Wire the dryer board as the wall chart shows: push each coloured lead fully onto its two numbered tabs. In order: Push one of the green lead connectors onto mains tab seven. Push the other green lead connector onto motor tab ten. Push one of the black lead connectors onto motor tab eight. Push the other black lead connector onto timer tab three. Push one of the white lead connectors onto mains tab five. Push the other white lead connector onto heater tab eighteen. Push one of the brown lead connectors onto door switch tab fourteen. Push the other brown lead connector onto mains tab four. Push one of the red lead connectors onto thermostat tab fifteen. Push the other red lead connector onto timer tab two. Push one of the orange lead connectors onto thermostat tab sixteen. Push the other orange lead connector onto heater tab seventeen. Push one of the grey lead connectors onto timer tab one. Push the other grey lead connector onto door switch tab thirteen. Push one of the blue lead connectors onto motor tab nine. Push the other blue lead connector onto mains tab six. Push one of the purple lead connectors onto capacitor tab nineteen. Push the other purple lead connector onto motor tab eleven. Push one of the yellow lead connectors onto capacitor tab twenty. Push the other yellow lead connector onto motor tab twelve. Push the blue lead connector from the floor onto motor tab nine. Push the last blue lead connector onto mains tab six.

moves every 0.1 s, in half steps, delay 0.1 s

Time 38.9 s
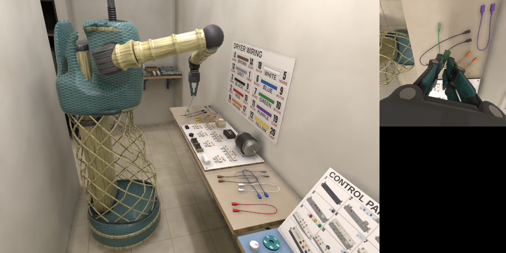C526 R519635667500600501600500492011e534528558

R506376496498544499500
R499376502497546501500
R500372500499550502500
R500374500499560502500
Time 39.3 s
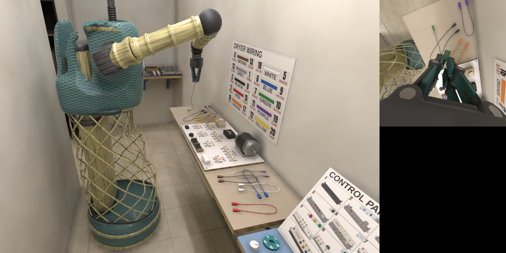C526 R521608665501600500593499462011e529511552

R500378500499574502500
R499394502498590499500
R498410504500604500500e447418501
R497428501500610500500e446424505
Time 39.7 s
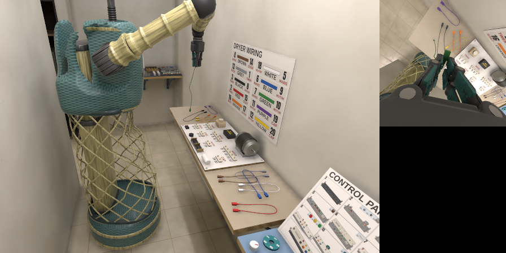C526 R521582665501600500559500419011e519493549

R500440500500612500500
R502446501500610500500
R499452502499604502500
R499460502500590500500
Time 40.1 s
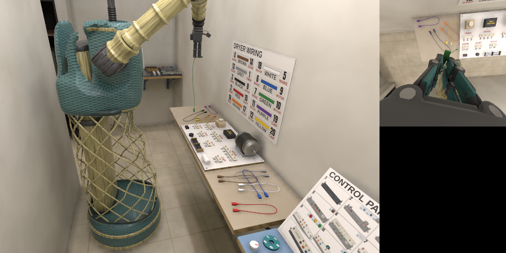C526 R521568665500600500480500402011e507476551

R500468500500572500500
R501478498500550500500
R500488500500530500500
hold
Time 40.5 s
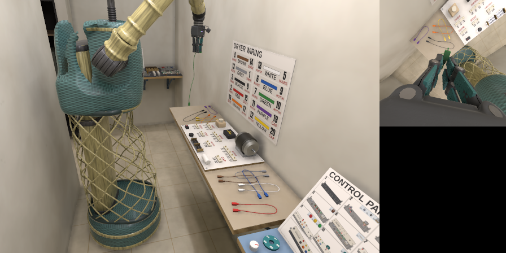C526 R521561665500600500431500427011e497466554

hold
R500498500500500500500
hold
hold
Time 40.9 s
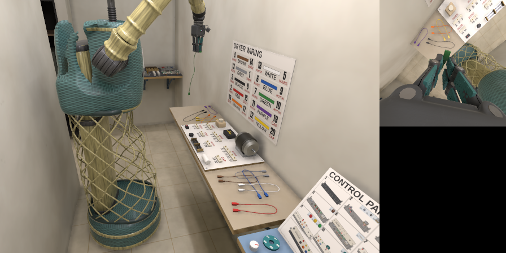C526 R521561665500600500427500431011e496465554

hold
hold
hold
hold
